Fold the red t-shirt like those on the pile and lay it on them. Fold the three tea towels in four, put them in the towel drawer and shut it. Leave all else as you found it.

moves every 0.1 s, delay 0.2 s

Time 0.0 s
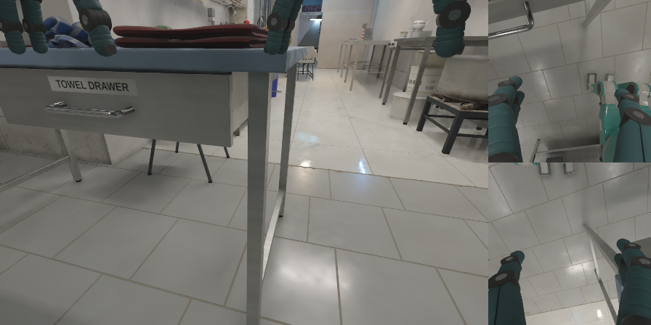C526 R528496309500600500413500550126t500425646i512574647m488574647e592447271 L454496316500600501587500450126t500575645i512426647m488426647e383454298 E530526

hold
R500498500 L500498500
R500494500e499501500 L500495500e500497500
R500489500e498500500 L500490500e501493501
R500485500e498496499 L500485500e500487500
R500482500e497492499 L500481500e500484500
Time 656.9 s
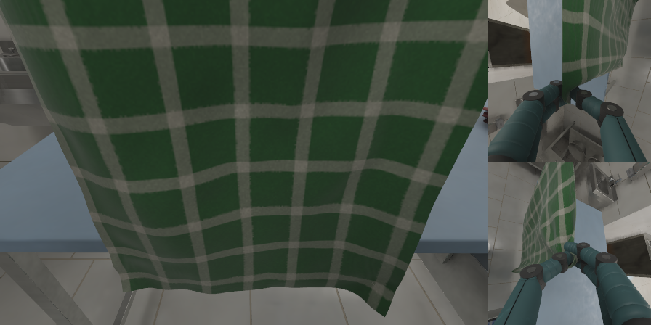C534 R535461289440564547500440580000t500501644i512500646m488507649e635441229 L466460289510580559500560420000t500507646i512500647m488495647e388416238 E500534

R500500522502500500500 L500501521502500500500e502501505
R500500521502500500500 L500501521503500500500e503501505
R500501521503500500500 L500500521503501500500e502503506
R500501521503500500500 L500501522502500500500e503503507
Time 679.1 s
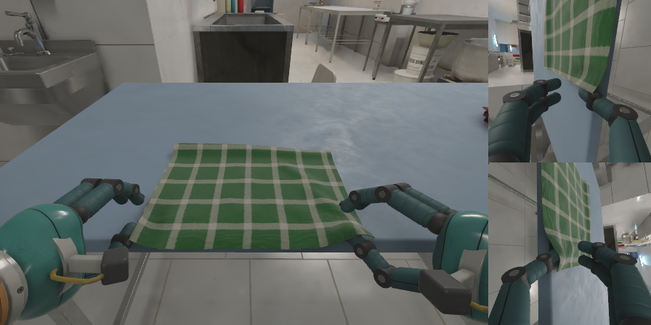C534 R538555297452541578499411546024t500479645i512520646m488520647e625520205 L464555301515546588500589454024t500521646i512480647m488480647e392491259 E500534

R503500493 L496500495
hold
R500501498
hold
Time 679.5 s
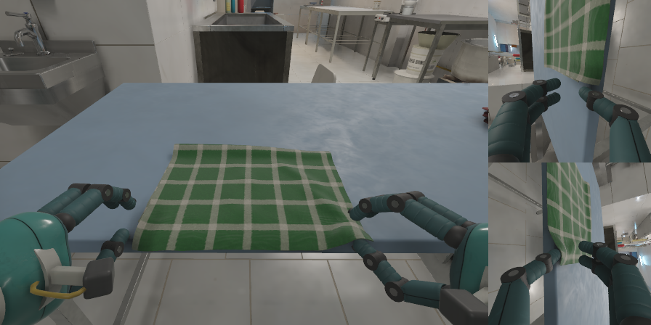C534 R540556293452541578499411546025t500478645i512521646m488521647e626519201 L462555298515546588500589454025t500522646i512479647m488479647e390490258 E500534

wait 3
L500500499
R500499500 L500501497
L500502496
hold
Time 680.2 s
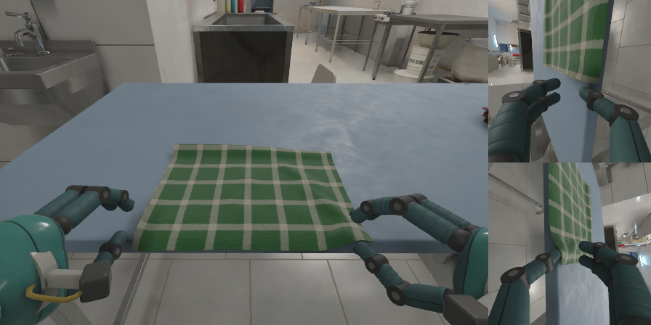C534 R540556293452541578499411546026t500478646i512521646m488521647e626519201 L462555298515546588500589454026t500522646i512479647m488479647e390490258 E500534

hold
R500502500m500501500 L500500499497499500500t500501500i500499500m500498500
R500503500 L500501497494498501500t500503500i500496500m500496500
R500504499 L500501496493497502500
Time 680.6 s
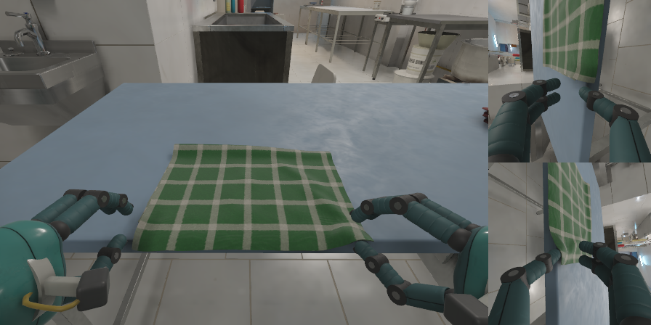C534 R540555293452541578499411546026t500478646i512521646m488521647e626519201 L462555297515546588500589454026t500522646i512479647m488479647e390491258 E500534

R500504499t500499500i500501500 L500501495493497502500t500504500i500496500m500497500
R500503500 L500502495493497502500m500498500
R500503500t500499500m500501500 L501502496493497502500t500503500i500498500m500498500e505495506
R500504500t500499500 L503503500493498502500e507495508
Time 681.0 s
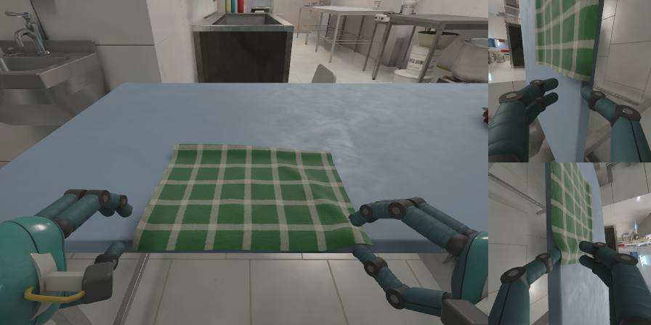C534 R540557293452541578499411546026t500478646i512521646m488521647e625520200 L462556295510554583500584446032t500525646i512476647m488476647e391490259 E500534

R501505501i500501500 L505505503493498502500i500498500m500498500
R500505501 L505507503493497502500t500501500
R500504501t500499500m500501500 L505506503493497502500t500501500m500498500
R500504501 L505506504493497502500
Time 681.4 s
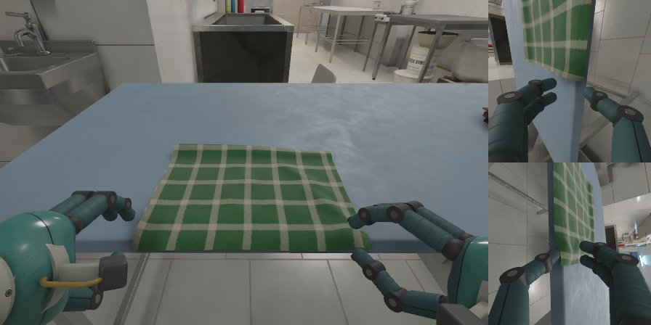C534 R540559293452541578499411546028t500477646i512522646m488522647e624521200 L463558295505564577500577436038t500528646i512473647m488473647e395489263 E500534

R500504501 L506506504493498502500
R500503502 L506503503496499502500
R500501503 L507501501
R499500503 L508500501e508500505
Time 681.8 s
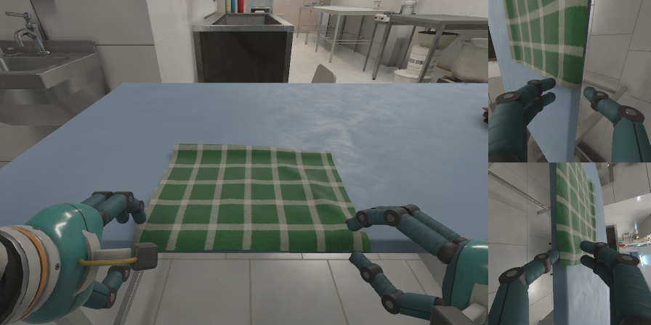C534 R540561293452541578499411546030t500476646i512523646m488523647e623522200 L466561296500572570500570428039t500529646i512472647m488472647e399488265 E500534

R499501503 L508500502
R500501504 L507500502
R500501503 L506500501
R500500502 L504500500
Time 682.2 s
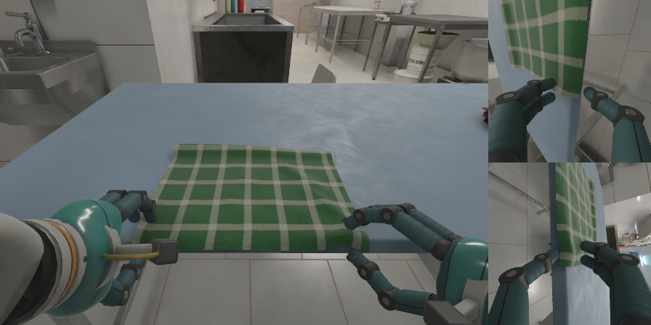C534 R540561295452541578499411546030t500476646i512523646m488523647e623522201 L469561297500572570500570428039t500529646i512472647m488472647e402489267 E500534

L502500500
hold
hold
L500501499t500499500i500501500m500501500
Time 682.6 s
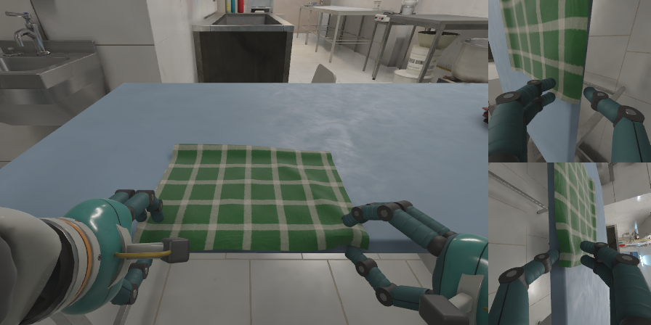C534 R540561296452541578499411546030t500476646i512523646m488523647e623522202 L470561297500572570500570428039t500529646i512472647m488472647e403490268 E500534

L500502499t500495499i500504499m500504499
L500502499t500496500i500504500m500504500
Rt500501500m500499500 L499502499t500495499i500504499m500504499
Rt500505499i500497499m500496499 Lt500488497i500510498m500510498
R500499500t500503500i500497500m500496500 L500501499t500496500i500505500m500505500
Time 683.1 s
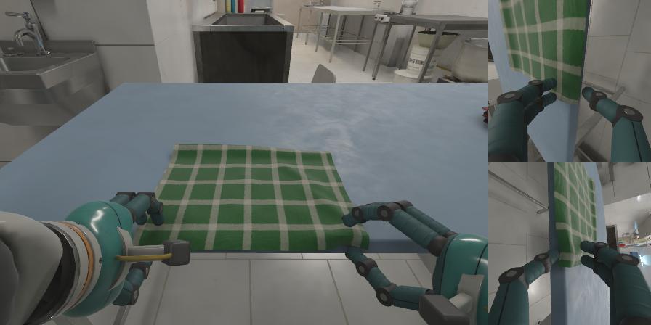C534 R540561296452541578499411546030t500476646i512523646m488523647e623522202 L470562296500572570500570428033t500525645i512476647m488475646e403490268 E500534

R500499499t500504499i500497499m500496499 L500500498t500498501i500503501m500503501
R500499499t500511497i500491498m500492498 L500499498t500499500i500501500m500501500
R500499498t500504500i500496500m500496500 L500498498t500487495i500510497m500510497
R500499498t500502501i500498501m500497501 L500497498t500484494i500512496m500512496
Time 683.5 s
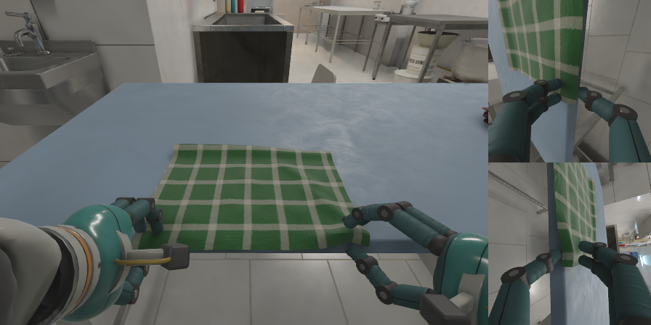C534 R540561295452541578499411546022t500480645i512520646m488519646e623522201 L470562296500572570500570428021t500519645i512481646m488481646e403491267 E500534

R500499499t500500502i500498502m500498502 L500497498t500499502i500502501m500502501
R500499499t500503501i500497501m500496501 L500498498t500504505i500499503m500499503
R500499499t500504500i500495500m500495500 L500498498t500504505i500499503m500499503
R500499498t500506498i500495498m500495498 L500498498t500498501i500503501m500503501
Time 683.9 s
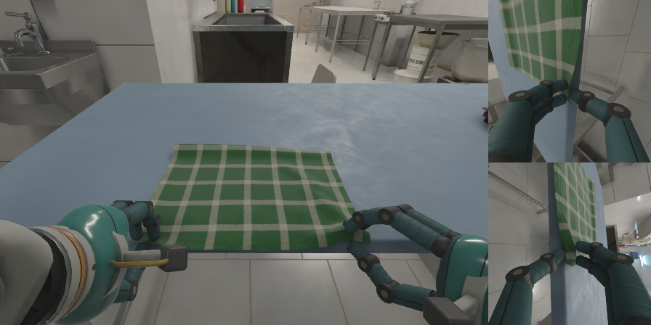C534 R540560295452541578499411546014t500485645i512516646m488515647e623522201 L470561295500572570500570428001t500508641i512490644m488489644e403490267 E500534

R500498498t500515493i500488495m500488495 L500497498t500495500i500505500m500505500
Rt500522488i500483492m500482491 L500496498t500494500i500506500m500506500
Rt500519489i500484493m500484492 L500497499t500495500i500506500m500506500
Rm500484493 Lt500495500i500506500m500506500
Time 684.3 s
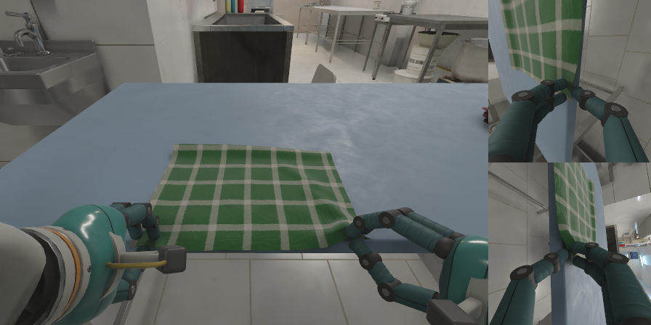C534 R540560294452541578499411546000t500493643i512509645m488508645e624522201 L470560294500572570500570428003t500510646i512490647m488489647e403490267 E500534

Rt500516491 Lt500494499i500507499m500506499
R499499500 L500500500t500494499m500507499
R499496501m500483492 L500497501t500487494i500511495m500510495
R500493502 L500494503t500478488i500518491m500518491e500493503
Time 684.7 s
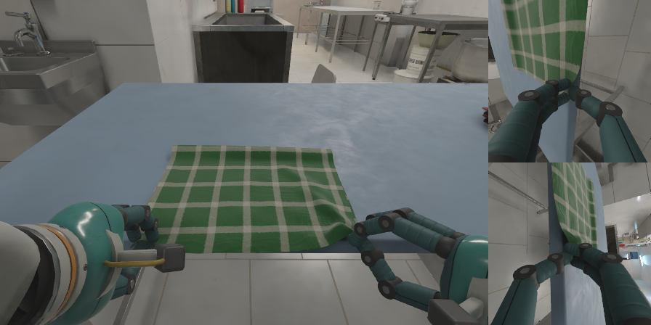C534 R540560294452541578499411546000t500496642i512501642m488508645e624522201 L470559294500572570500570428000t500507647i512494648m488493648e403490267 E500534

R501493503 L500492504t500472482i500523487m500523487e500491503
R500493504 L500492503m500521489
R500492504 L500492503t500476484
R500492503 L500493503
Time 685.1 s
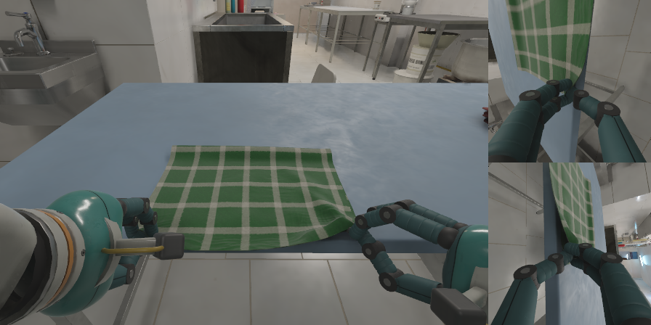C534 R540557295452541578499411546000t500496642i512501642m488508645e624521202 L470556295500572570500570428000t500502645i512496647m488499646e403488268 E500534

L500495502t500477485
L500498501i500521489
R500500500
hold
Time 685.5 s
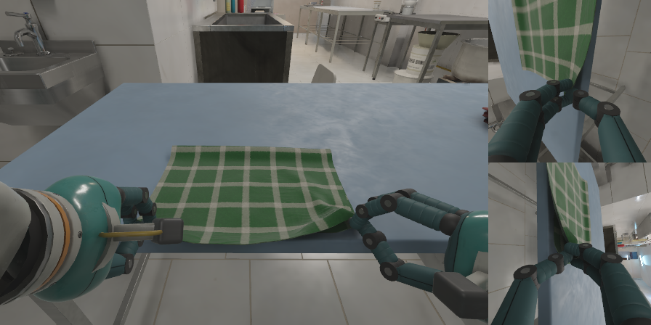C534 R540555296452541578499411546000t500496642i512501642m488508645e625519204 L470554296500572570500570428000t500502645i512496647m488500645e402486268 E500534

R500499501 L500499501
R500495503498501500500 L500496504501501499500
R499491506497501500500e505491516 L500492507502501498500
R499490508497501500500 L499491509502502498500
R500490508497501499500 L499491509502502498500
R499490507496501499500 L499490509503502498500
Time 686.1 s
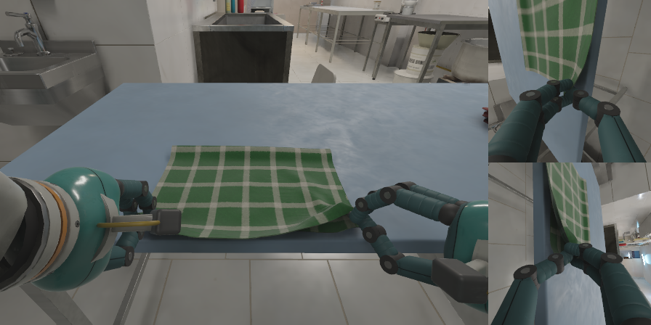C534 R539552297453542577500412548000t500496642i512501642m488508645e626517208 L470552298501571571500571429000t500502645i512497647m488500645e401484268 E500534

R499490507496501499500 L500490509503502498500
R499490508497501499500 L499490509502502498500
R500490508497501499500 L499490509502502498500e495489499
R500489507496501500500 L499490509502502498500
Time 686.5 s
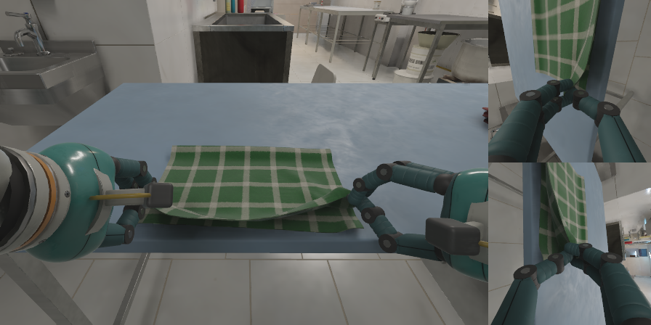C534 R539548301455547576500415553000t500496642i512501642m488508645e628513215 L470548302506568573500573432000t500502645i512497647m488500645e398481267 E500534

R499490506497501500500 L499492508502502499500
R499493504 L500495505502501499500
R500498502499500500500 L500498502
hold
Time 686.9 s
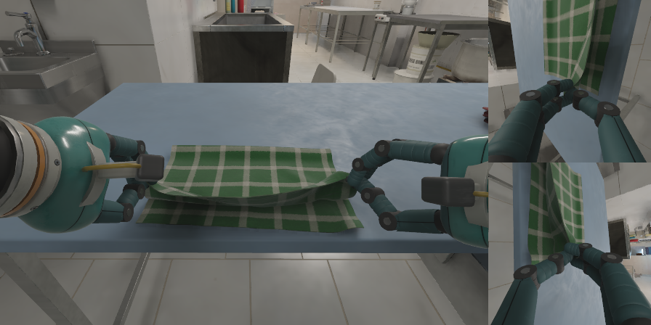C534 R539543304456551574500418557000t500496642i512501642m488508645e628510221 L470543305510565575500575434000t500502645i512497647m488500645e396477266 E500534

hold
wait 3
R500501500 L500501500
hold
hold
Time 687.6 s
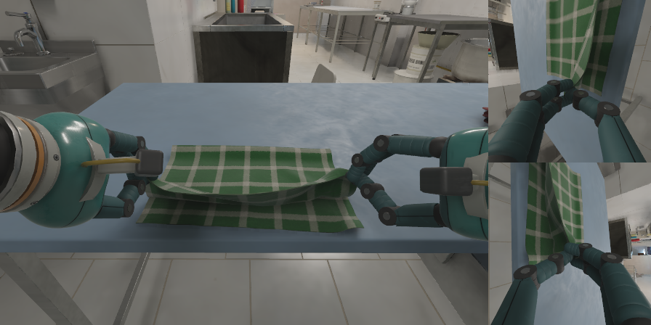C534 R539543304456552574500418557000t500496642i512501642m488508645e629509222 L470543306510565576500576435000t500502645i512497647m488500645e395476266 E500534

hold
R500494506499500500500 L499494507
R501488511 L499488513
R501486514498500499500 L499487515
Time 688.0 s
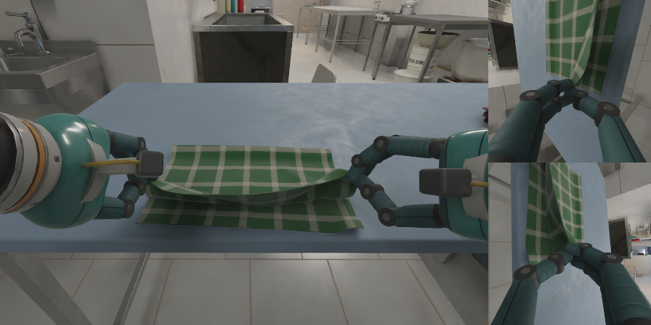C534 R539542305456552573500419558000t500496642i512501642m488508645e628508223 L470542307510565576500576435000t500502645i512497647m488500645e395476266 E500534

R501487513497500500500 L499488514
R501487513498500500500 L499486514
R502487513498500500500 L498486514e500484501
R501487513498500500500 L499487515
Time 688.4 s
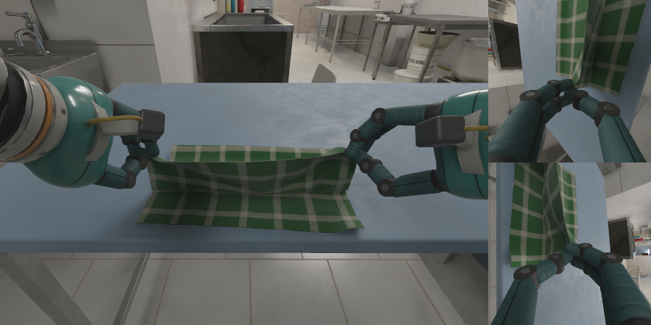C534 R540537310456554572500420560000t500496642i512501642m488508645e629504228 L469537313510565576500576435000t500502645i512497647m488500645e395472266 E500534

R501487513498500500500e501483515 L499487515
R501487513498500500500e500482515 L499487514
R501486513498499500500e499485513 L498486515
R501487513497499500500 L499487514
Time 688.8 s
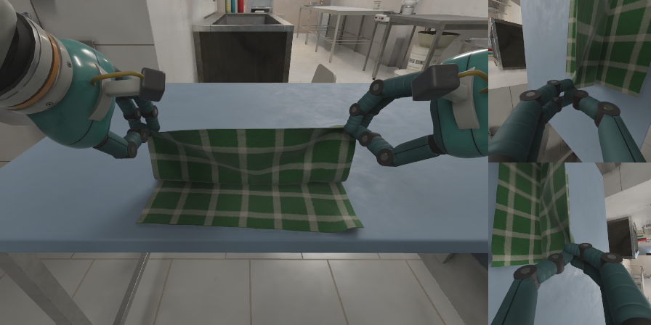C534 R540531316457556570500422562000t500496642i512501642m488508645e629498235 L469531319510565576500576435000t500502645i512497647m488500645e394466267 E500534

R501488513 L499488514
R501488514499500499500 L499488514499500500500
R501490514499500500500 L499489514
R500491514498500500500 L500490514
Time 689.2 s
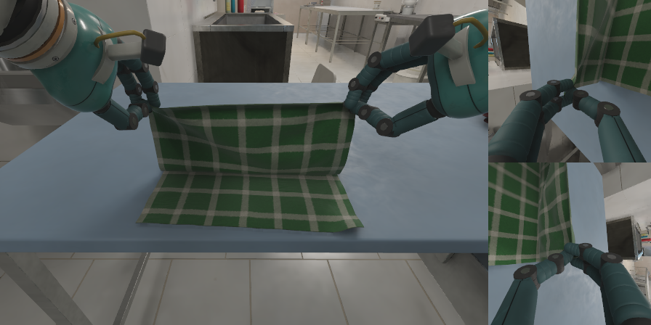C534 R540525322456558568500424565000t500496642i512501642m488508645e629492240 L468525325510565575500576435000t500502645i512497647m488500645e394461267 E500534

R500491514 L500491514499500500500
R500490514 L500491514
R500491514499500500500 L500490514499500500500
R500491514 L500490514499500500500e505490502
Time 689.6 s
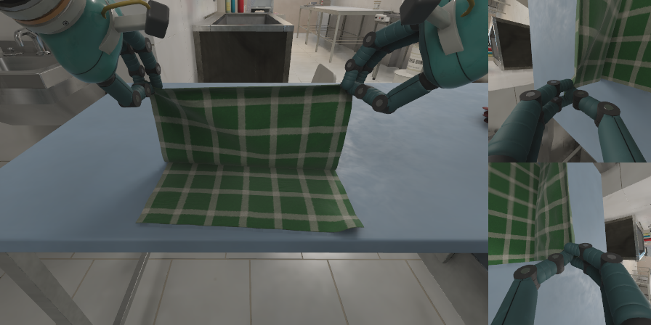C534 R541521328456560567500425567000t500496642i512501642m488508645e627488245 L468521332510566574500575434000t500502645i512497647m488500645e395458267 E500534

R500490514499500500500 L500490515499500500500
R500491514499500500500 L500491514499500500500
R500491514499500500500 L500491514499500500500
R500490514499500500500 L500490514499500500500
